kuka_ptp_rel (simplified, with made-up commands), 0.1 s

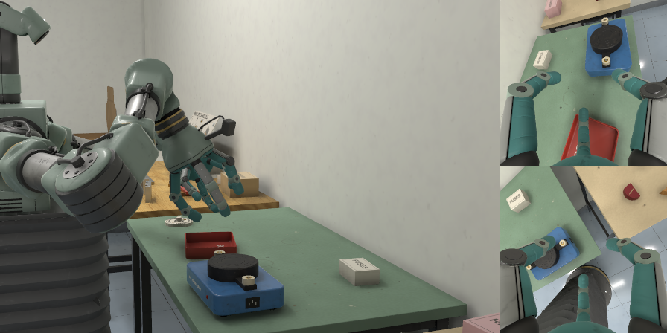R joints 78 73 -43 140 -145 136 -19, 388 -352 244, 48 -7 -87, -78 -49 -39, 84, tips 0 -55 147, 41 23 147, -41 23 147. L joints 63 45 -55 122 -117 68 -101, 484 50 173, 28 -76 -59, -89 -43 13, 84, tips 0 56 147, 41 -23 147, -41 -23 147. Torso joints 302. Base. Camera 114 -1424 489, 29 94 -16, 96 -30 0

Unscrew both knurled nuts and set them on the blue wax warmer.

R: PTP_REL {A1 0.33, A2 -1.14, A3 -1.90, A4 -0.74, A5 -0.45, A6 -0.11, A7 8.29}
R: GRIP(65.2)
R: SET_thumb({thumb_x 0.0, thumb_y 2.9, thumb_z 0.0})
R: SET_index({index_x -3.4, index_y -1.7, index_z 0.0})
R: SET_middle({middle_x 3.4, middle_y -1.7, middle_z 0.0})
L: PTP_REL {A1 2.41, A2 -1.73, A3 -2.39, A4 -0.03, A5 -2.25, A6 2.77, A7 0.19}
L: GRIP(65.0)
L: SET_thumb({thumb_x 0.0, thumb_y -2.9, thumb_z 0.0})
L: SET_index({index_x -3.3, index_y 1.6, index_z 0.0})
L: SET_middle({middle_x 3.2, middle_y 1.4, middle_z 0.0})
SET_torso({t1 1.5})
